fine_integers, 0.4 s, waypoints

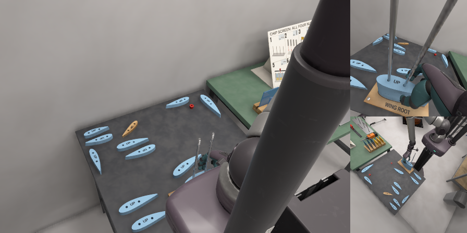R 305 -94 142, 2 34 -94, 100 -7 0, 49, tips 15 14 124, 23 79 126, 6 79 126, -10 40 63, -21 39 59. Base. Camera -154 333 1041, 61 -37 -71, -48 -88 4
30474,-9428,14190,-21069,-19625,-3735,4947,1502,1429,12421,2343,7891,12556,583,7862,12563,-977,4017,6314,-2143,3896,5860,0,0,0

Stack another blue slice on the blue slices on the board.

33583,-19738,17781,-25753,-14104,-4548,4936,1513,1372,12429,2336,7882,12558,583,7901,12562,-976,4018,6563,-2108,3904,5849,-5,-10,0
